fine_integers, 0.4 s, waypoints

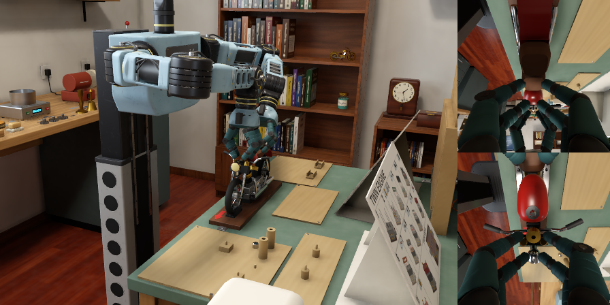R 338 -81 980, 0 -13 -99, 100 -1 0, 29, tips 19 -23 130, 19 22 131, -19 15 128, -19 -14 128. L 338 46 972, 1 -62 -79, 100 0 1, 22, tips 18 19 130, 19 -20 130, -19 -13 128, -19 13 128. Base. Camera 803 -1242 1370, -38 88 -29, 91 40 2
33841,-8053,98031,21586,21446,-1407,2862,1868,-2298,13005,1857,2185,13052,-1857,1488,12828,-1857,-1448,12839,33840,4568,97162,18323,18359,-6249,2230,1843,1864,12982,1857,-1985,12992,-1857,-1282,12840,-1857,1294,12837,0,0,0

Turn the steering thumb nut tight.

35087,-7562,97977,11671,27760,-823,3002,1868,-2350,13098,1857,2294,13145,-1857,2327,13141,-1857,-2313,13150,33822,4567,96593,18310,18373,-6302,691,1830,1460,12922,1657,-1394,12935,-1857,-1245,12830,-1857,1245,12816,-18,-2,1
